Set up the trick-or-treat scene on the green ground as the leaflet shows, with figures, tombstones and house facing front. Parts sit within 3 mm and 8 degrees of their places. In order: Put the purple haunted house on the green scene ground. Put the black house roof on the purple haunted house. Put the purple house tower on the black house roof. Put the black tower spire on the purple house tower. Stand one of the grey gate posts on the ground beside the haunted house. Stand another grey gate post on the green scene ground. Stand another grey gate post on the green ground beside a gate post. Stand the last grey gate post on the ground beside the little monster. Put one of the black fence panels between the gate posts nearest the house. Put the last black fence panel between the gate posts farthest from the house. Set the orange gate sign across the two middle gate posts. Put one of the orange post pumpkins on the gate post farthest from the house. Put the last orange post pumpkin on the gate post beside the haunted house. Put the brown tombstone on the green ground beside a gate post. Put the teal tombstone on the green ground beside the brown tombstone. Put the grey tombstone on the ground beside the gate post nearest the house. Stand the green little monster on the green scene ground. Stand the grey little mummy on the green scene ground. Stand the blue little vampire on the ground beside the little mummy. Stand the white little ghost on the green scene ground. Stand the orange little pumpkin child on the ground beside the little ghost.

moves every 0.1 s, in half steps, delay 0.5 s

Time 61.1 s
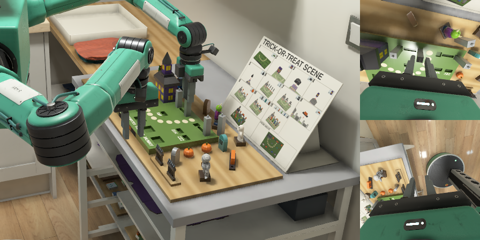C527 R481679575500600500408500460027e451630487 L519702689502600500539499408029e453626752

L565502447501584498500e543526413
L552506458500568498500e530522429
L529514476500542498500e520522454
L512518491500520498500
L502512500
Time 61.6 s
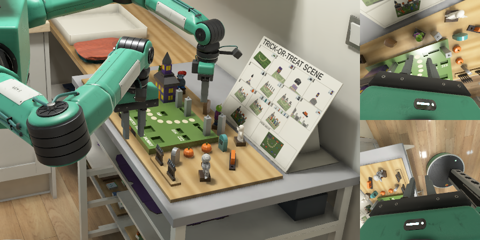C527 R481679575500600500408500460027e451630487 L533698677501600499480500402036e463628737

hold
hold
hold
L499500502
L499506502
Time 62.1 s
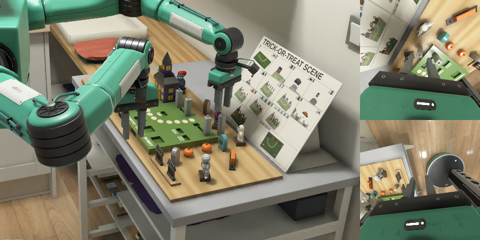C527 R481679575500600500408501460027e451630487 L545701667501600500434500425036e470633722

L499522502502500500500
L498536500
L498548500
L499552502
L497540503
L496524501
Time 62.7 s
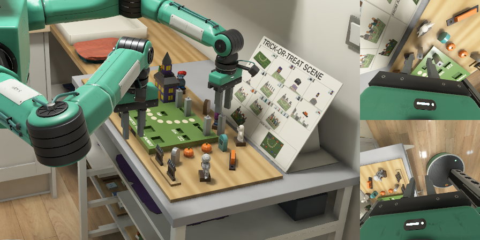C527 R481679575500600500408501460027e451630487 L545702667501600499434500425036e470634722

L498510500
L498504500
hold
L496498501500500500464
hold
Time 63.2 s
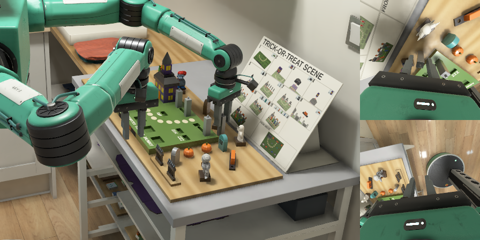C527 R481679575500600500408500460027e451630487 L545714667501600500434501425036e470640721

hold
L499498502
hold
hold
hold
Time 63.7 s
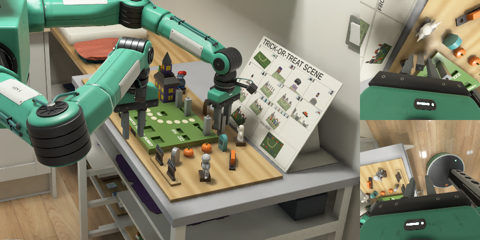C527 R481679575500600500408501460027e451630487 L545716667501600501434501425028e470642721

L498484500e501490494
L496468501500502500500e500482498
L487452505500508500500e495476512
L471448509498516500500e490474527
L445462518498532500500e480478552
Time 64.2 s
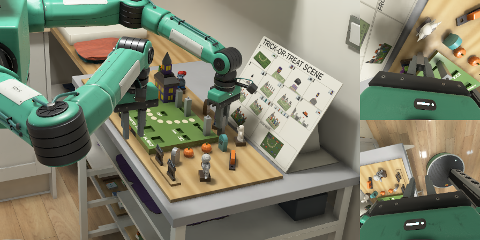C527 R481679575500600500408500460027e451630487 L545716667501600501434501425017e470642721

L426480524498548500500e475482564
L422496525498548500500
L433500521500540502500
L458506512500526502500
L481510507500512502500
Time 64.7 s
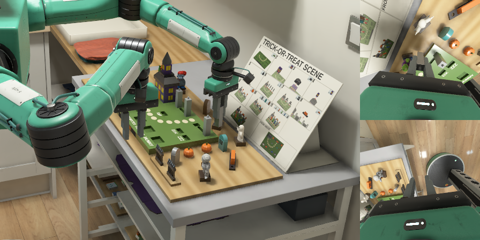C527 R481679575500600501408500460027e451630487 L542706668502600500428501431017e469636724

L492510502500504500500
hold
hold
hold
L499500502
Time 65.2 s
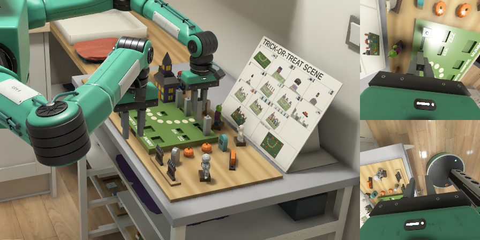C527 R481679575500600500408501460027e451630487 L526706673501600499409501459017e462633739

L500504502
L499506502
L498508500
L498508500
L498508500
L499506502
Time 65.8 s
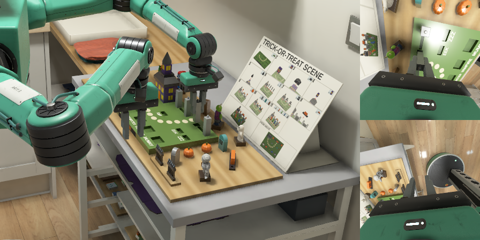C527 R481679575500600500408500460027e451630487 L526707673501600499408501460017e462634740

L499508502498498500500
L499508502
L498508500
L496506501
L496504501
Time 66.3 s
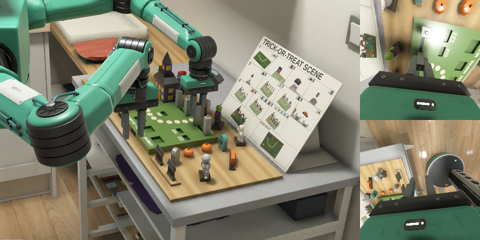C527 R481679575500600500408500460027e451630487 L526710673501600500408501460017e463635739

L499500502500500500510
hold
L498498500
hold
hold
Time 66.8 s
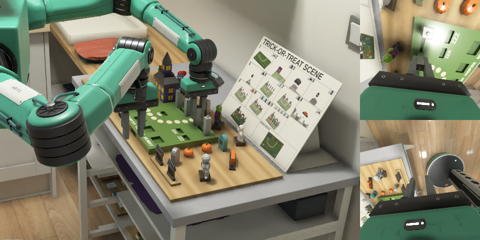C527 R481679575500600500408500460027e451630487 L526712673501600499409500459017e463637739

hold
hold
hold
hold
L496484501e500486498
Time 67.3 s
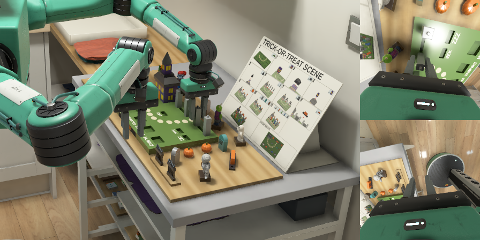C527 R481679575500600500408500460027e451630487 L526713673501600499409500459027e463637739

L496468501
L498444500
L498432499
L491444488
L481466474
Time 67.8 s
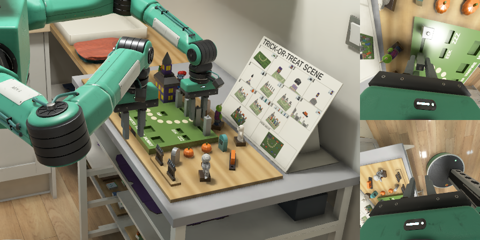C527 R481679575500600500408500460027e451630487 L526713673501600499409500459027e463637739

L468484446
R498498500 L458494422502500500500e518490463
L448500404e523486449
L441498395
L438498392
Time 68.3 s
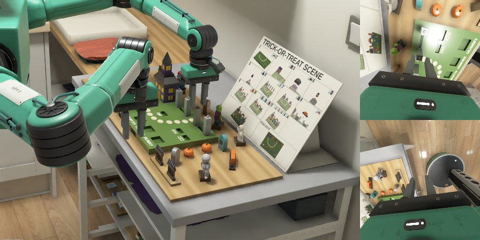C527 R481679575500600500408501460027e451630487 L526700672501600499409500459027e462630740

L440500391
L441506395500502500500e523498426
L445512400
L453526419
L465538443
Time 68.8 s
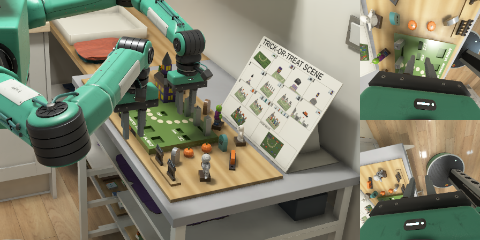C527 R481679575500600500408500460027e451630487 L514698651501600500409501459027e466627730

L480536470
L491524488
L495512497
L498502500500500498500
hold
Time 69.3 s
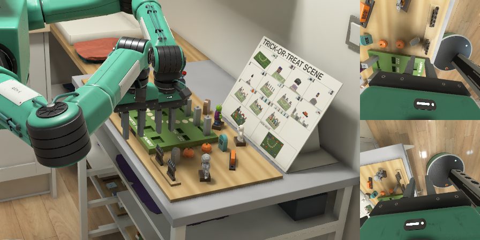C527 R481679574500600501408501460027e451630487 L500701624501600500408501460027e472628711

L499498502
hold
L499500502500498500500
L500504502
L500518500500498500500
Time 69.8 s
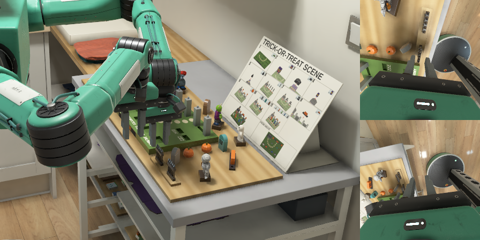C527 R481679575500600500408500460027e451630487 L498708619501600500408501460027e473631707

L500534500e502516493
L498546500
L499548502
L499538502498500500500
L498522500
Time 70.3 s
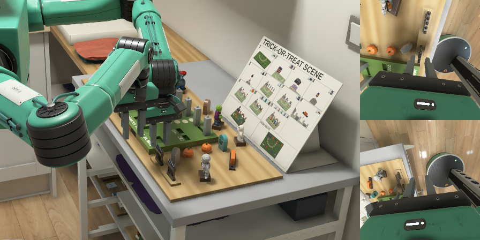C527 R481679575500600500408501460027e451630487 L498709619502600500409501459027e473632707

L496510501500500500500
hold
L498500500
L499498502500500500473
L499498502
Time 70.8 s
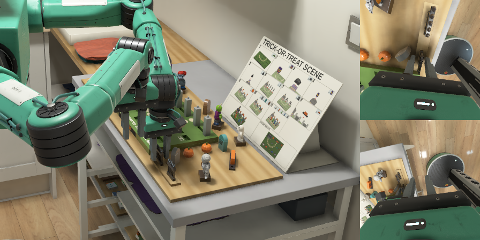C527 R481679575500600500408500460027e451630487 L498720619501600499409501459027e474638706

hold
hold
hold
hold
L498484500
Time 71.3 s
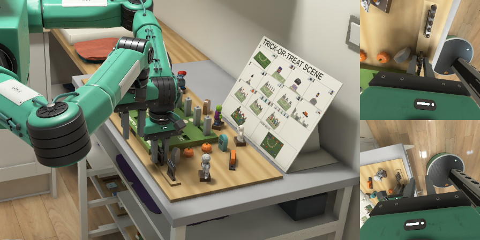C527 R481679575500600500408501460027e451630487 L498721619501600500409501459009e474639705

L499466504500496500500
L501440514500484500500e496466516
L503420528500468500500e491448529
L508406550500446500500e485442547
L510408567500426500500e479444559
L513428579500412500500e476452562
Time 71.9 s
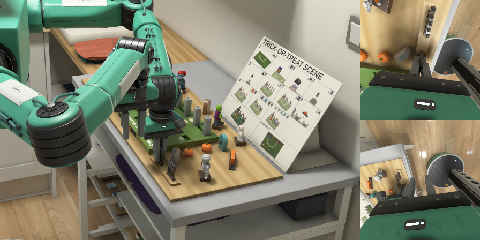C527 R481679575500600500408500460027e451630487 L498719619501600500409501458007e474638705

L516452581500408502500e475466560
L516476583500406502500e475482560
L516492583500406500500e475488558
L514500583500406500500e475492556
L516498581500406500500e474494554
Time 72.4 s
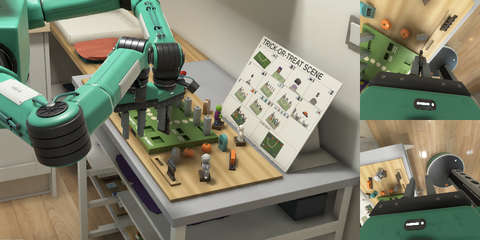C527 R481679575500600501408501460027e451630487 L501698631501600500437501422007e471625715

L516498583500406500500e473492550
L516498583502406500500e472490546
L516498583502406500500e472492544
L516498581500406500500e470492545
L514498583500406500500e469492543
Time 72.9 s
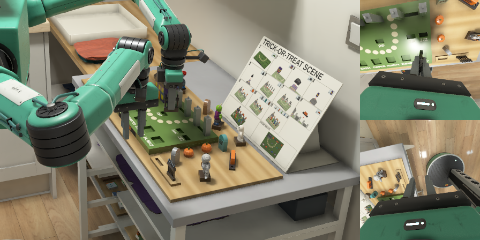C527 R481679575500600501408501460027e451630487 L505693652500600499519499402007e463619732

L516498583500406498500e472496538
L516498581501406498500e472496536
L515500579502410500500e475498531
L513506569500422500500e481500523
L509516555500436500500
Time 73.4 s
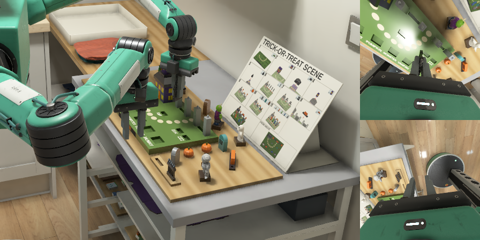C527 R481679575500600501408501460027e451630487 L510693674500600499587499451007e456616745

L506534532502460500500
L502554516502482500500
L499564504500494498500
L498564500
L496548501e513522493
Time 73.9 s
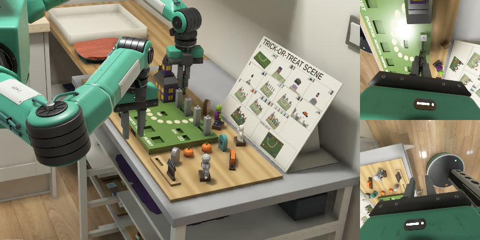C527 R481679575500600500408501460027e451630487 L515695694501600500596499527007e448615754

L496528501
L498510500
L498504500
hold
L498498500
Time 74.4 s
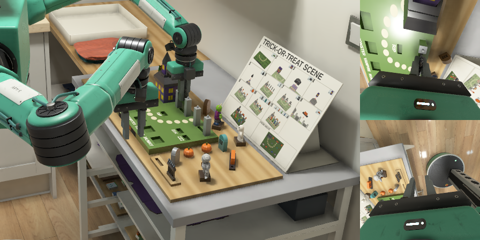C527 R481679575500600500408500460027e451630487 L515709697501600500591499541007e449622756

hold
L498502500
L500506498
L500508498
L500508500
L500508500
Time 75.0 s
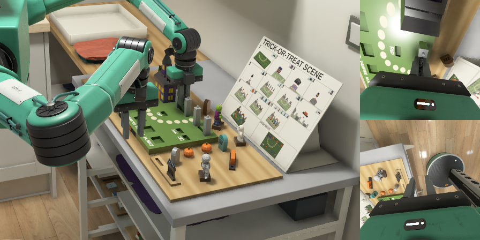C527 R481679575500600500408500460027e451630487 L515712697502600500591499540007e450623755

L498508500
L498508500
L496510501
L498510500
L498510500
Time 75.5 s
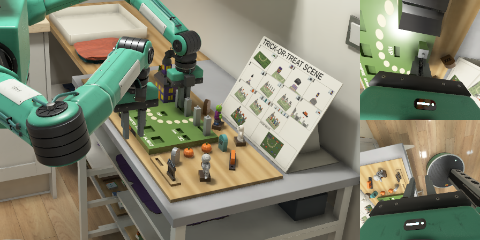C527 R481679575500600500408500460027e451630487 L516714697502600500591499540007e450624755

L498504500
L498502500500500500510
hold
hold
hold
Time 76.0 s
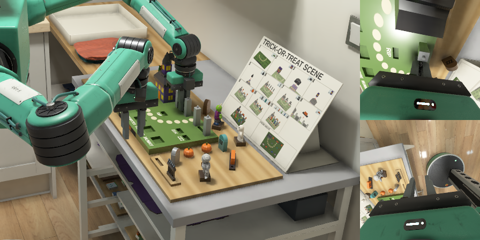C527 R481679575500600500408500460027e451630487 L516717697502600500591499540007e451626754

hold
hold
R506500509 L498484500
R517506519 L498466500
R534518537 L498440500e494470499
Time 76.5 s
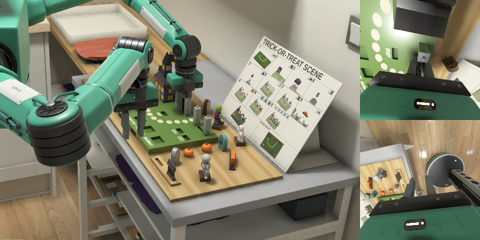C527 R481679575500600500408500460027e451630487 L516718697501600500591499540017e451626754

R548534552 L496420501500502500531e488460501
R564552567 L492404508500508500500e480458509
R572566575 L484402518500520502500e471462517
R569572572 L468400537500542502500e455464534
R558576560 L451402551500566500500e438472548
